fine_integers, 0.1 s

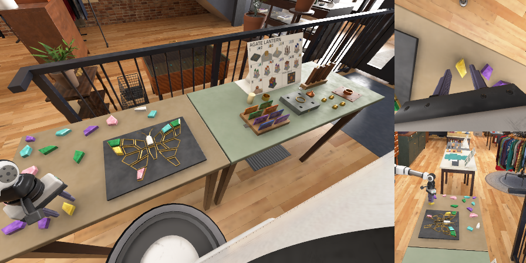R 535 318 49, 0 -1 -100, -60 80 0, 43. Base. Camera 241 -31 575, 59 -26 -76, -40 -92 0
53503,31780,4856,9884,-29752,80,4268,0,0,0

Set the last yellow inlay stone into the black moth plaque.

53567,31841,4387,9961,-29736,138,4268,0,1,0
